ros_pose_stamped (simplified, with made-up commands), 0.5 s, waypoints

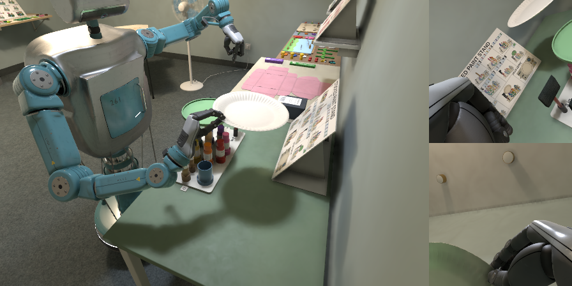R 597 -74 1064, 51 86 1, -1 -1 100, 0, tips 15 42 123, 21 53 125, 5 53 125. L 449 380 1073, 0 0 -100, -95 30 0, 0, tips 22 -44 80, 18 -47 124, 6 -43 75. Base. Camera 849 -593 1419, -36 71 -61, 89 45 -1
right_pose: {position: {x: 0.5970, y: -0.0743, z: 1.0645}, orientation: {x: 0.188, y: 0.676, z: 0.687, w: 0.189}}
right_gripper: {position: 0.0000}
right_thumb: {thumb_x: 0.0154, thumb_y: 0.0425, thumb_z: 0.1231}
right_index: {index_x: 0.0208, index_y: 0.0532, index_z: 0.1248}
right_middle: {middle_x: 0.0046, middle_y: 0.0526, middle_z: 0.1252}
left_pose: {position: {x: 0.4488, y: 0.3804, z: 1.0726}, orientation: {x: -0.592, y: 0.806, z: 0.000, w: 0.001}}
left_gripper: {position: 0.0000}
left_thumb: {thumb_x: 0.0215, thumb_y: -0.0438, thumb_z: 0.0803}
left_index: {index_x: 0.0176, index_y: -0.0472, index_z: 0.1244}
left_middle: {middle_x: 0.0058, middle_y: -0.0434, middle_z: 0.0747}
base: {forward: 0.0000, left: 0.0000, turn_left: 0.000}

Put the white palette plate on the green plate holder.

right_pose: {position: {x: 0.4805, y: -0.0235, z: 1.0472}, orientation: {x: 0.012, y: 0.691, z: 0.723, w: 0.013}}
right_thumb: {thumb_x: 0.0164, thumb_y: 0.0532, thumb_z: 0.1188}
right_index: {index_x: 0.0202, index_y: 0.0442, index_z: 0.1209}
right_middle: {middle_x: 0.0048, middle_y: 0.0470, middle_z: 0.1224}
left_pose: {position: {x: 0.4488, y: 0.3802, z: 1.0724}, orientation: {x: -0.592, y: 0.806, z: 0.000, w: 0.001}}
left_thumb: {thumb_x: 0.0215, thumb_y: -0.0439, thumb_z: 0.0802}
left_index: {index_x: 0.0168, index_y: -0.0475, index_z: 0.1241}
left_middle: {middle_x: 0.0059, middle_y: -0.0437, middle_z: 0.0749}
base: {forward: -0.0003, left: -0.0001, turn_left: 0.000}
